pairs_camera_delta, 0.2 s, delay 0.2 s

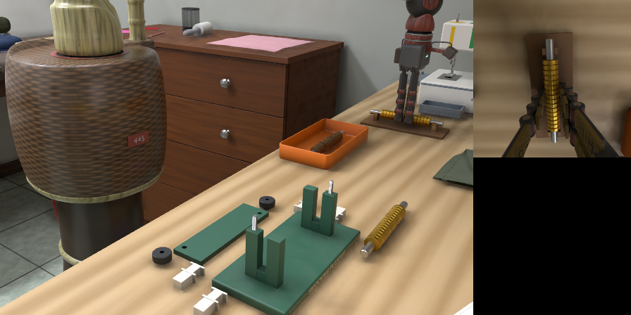R 440 -114 1194, -2 93 37, -58 30 -76, 23. Camera 383, 1 -93 -38

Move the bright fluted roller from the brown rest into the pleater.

position x=+0 y=-24 z=-12 rotation rx=+0.5 ry=+0.4 rz=+0.3 grip=-9
